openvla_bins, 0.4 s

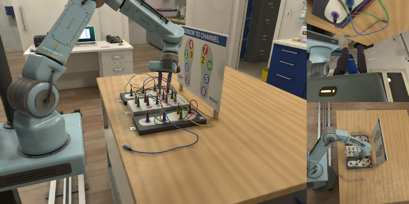R 52 -64 880, -12 99 -8, 97 10 -22, 23. Base. Camera 480, 0 -91 -41

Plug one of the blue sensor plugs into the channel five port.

110 143 101 167 95 107 80 128 128 128
